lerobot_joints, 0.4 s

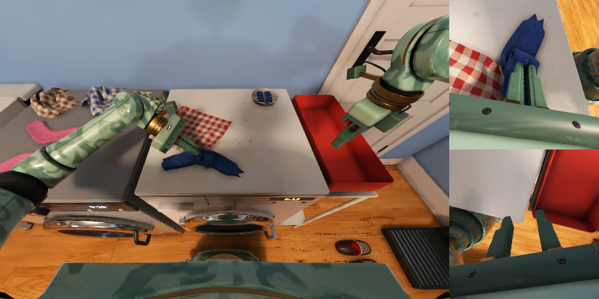R joints 113 69 -93 123 137 -115 64, 412 -305 997, 1 1 -100, 48 -88 0, 32. L joints 57 43 -52 102 131 -89 -35, 446 91 901, -21 -75 -63, -96 27 0, 5. Torso joints 270. Base. Head 0 54. Camera 167 0 1295, 58 0 -81, 0 -100 0
{"right_j1.pos": 112.7, "right_j2.pos": 69.2, "right_j3.pos": -92.9, "right_j4.pos": 123.3, "right_j5.pos": 136.8, "right_j6.pos": -115.5, "right_j7.pos": 63.7, "right_grip.pos": 30, "left_j1.pos": 56.6, "left_j2.pos": 42.5, "left_j3.pos": -51.5, "left_j4.pos": 102.4, "left_j5.pos": 130.9, "left_j6.pos": -88.8, "left_j7.pos": -35.3, "left_grip.pos": 4, "t1.pos": 270.2, "forward.pos": 0.0, "left.pos": 0.0, "turn_left.pos": 0.0, "pan.pos": 0.0, "tilt.pos": 54.3}

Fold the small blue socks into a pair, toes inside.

{"right_j1.pos": 112.7, "right_j2.pos": 69.2, "right_j3.pos": -92.9, "right_j4.pos": 123.3, "right_j5.pos": 136.8, "right_j6.pos": -115.5, "right_j7.pos": 63.7, "right_grip.pos": 30, "left_j1.pos": 56.0, "left_j2.pos": 43.2, "left_j3.pos": -51.2, "left_j4.pos": 101.7, "left_j5.pos": 131.5, "left_j6.pos": -89.1, "left_j7.pos": -36.6, "left_grip.pos": 4, "t1.pos": 270.2, "forward.pos": 0.1, "left.pos": 0.0, "turn_left.pos": 0.0, "pan.pos": 0.0, "tilt.pos": 54.3}
